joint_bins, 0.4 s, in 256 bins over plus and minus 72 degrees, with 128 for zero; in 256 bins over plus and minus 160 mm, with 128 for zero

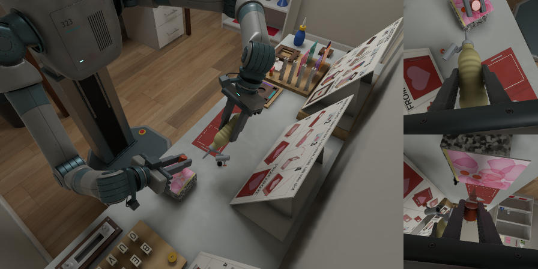R joints 25 12 -1 105 -107 98 125, 593 -89 102, 13 86 -50, -99 11 -8, 24. L joints 90 24 -90 80 105 -79 126, 670 47 165, -10 -29 -95, -95 31 0, 45. Torso joints 678. Base. Camera 912 -397 778, -39 49 -78, 80 60 -2

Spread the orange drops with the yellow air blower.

124 132 123 135 131 123 133 44 128 128 128 128 128 128 128 87 127 128 128 128
